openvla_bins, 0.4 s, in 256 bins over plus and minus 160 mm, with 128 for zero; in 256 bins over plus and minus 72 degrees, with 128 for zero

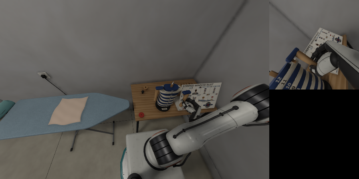R 452 100 812, -36 -60 72, 93 -24 26, 19, tips 21 47 176, 33 87 178, 8 87 176, -15 61 80, -31 59 72. Base. Camera 921, 0 -64 -76

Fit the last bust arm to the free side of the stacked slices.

139 114 139 134 137 133 9 129 128 128 128 128 128 129 127 128 128 128 128 128 128 128 128 128 128
